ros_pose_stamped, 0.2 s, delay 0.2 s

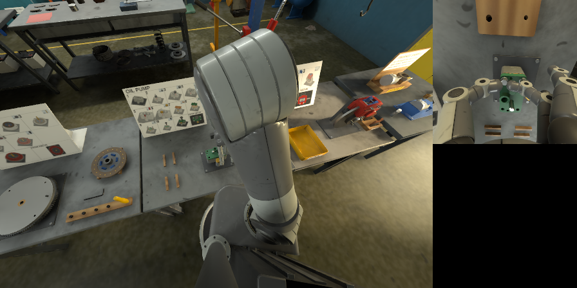R 399 187 81, 0 0 -100, -92 -40 0, 7, tips 0 -17 159, 30 95 176, 0 13 161, -30 95 176. Base. Head 8 60. Camera 6 166 790, 50 7 -87, 14 -99 0
pose: {position: {x: 0.3990, y: 0.1870, z: 0.0806}, orientation: {x: -0.836, y: 0.549, z: 0.000, w: 0.003}}
gripper: {position: 0.0067}
thumb: {thumb_x: 0.0000, thumb_y: -0.0167, thumb_z: 0.1588}
index: {index_x: 0.0303, index_y: 0.0951, index_z: 0.1763}
middle: {middle_x: 0.0000, middle_y: 0.0133, middle_z: 0.1613}
ring: {ring_x: -0.0303, ring_y: 0.0947, ring_z: 0.1761}
base: {forward: 0.0000, left: 0.0000, turn_left: 0.000}
head: {pan: 0.139, tilt: 1.047}

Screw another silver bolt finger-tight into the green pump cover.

pose: {position: {x: 0.3992, y: 0.1874, z: 0.0798}, orientation: {x: -0.837, y: 0.547, z: 0.000, w: 0.003}}
gripper: {position: 0.0166}
thumb: {thumb_x: 0.0000, thumb_y: -0.0208, thumb_z: 0.1588}
index: {index_x: 0.0303, index_y: 0.1091, index_z: 0.1683}
middle: {middle_x: 0.0000, middle_y: 0.0187, middle_z: 0.1612}
ring: {ring_x: -0.0303, ring_y: 0.1088, ring_z: 0.1691}
base: {forward: 0.0000, left: 0.0001, turn_left: 0.000}
head: {pan: 0.139, tilt: 1.045}
